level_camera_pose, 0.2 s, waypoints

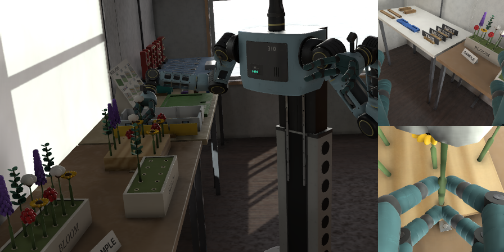R -250 613 2151, -21 68 -70, -96 0 28, 2, tips 18 -8 131, 19 11 131, -19 6 130, -19 -4 130. L 357 315 1381, -81 23 -54, -58 -13 81, 112, tips 19 66 131, 19 -66 131, -19 -66 131, -19 66 131. Base. Camera 752, -2 29 96, 100 8 0
R437653788479568430404500528002t500500500i500500500m500500500r500500500 L589579595419523446442487581112t500500500i500500500m500500500r500500500 B500500500

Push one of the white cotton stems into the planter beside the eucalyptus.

R439644786479568430404500528000t500516492i500473485m500479487r500522486
